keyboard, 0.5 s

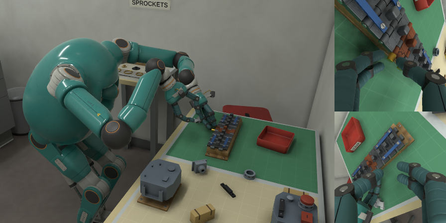R 114 541 1044, 64 77 -6, -69 54 -48, 22, tips 0 -20 145, 12 19 147, -12 19 147. L 209 636 1145, 49 71 -51, 16 -65 -75, 18, tips 0 18 145, 12 -17 147, -12 -17 147. Base. Camera 675, 1 45 89, 100 -2 0

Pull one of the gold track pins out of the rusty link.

L> d1 f3 s4 x5 thumb 0 -3 0 index 0 4 1 middle 0 4 1
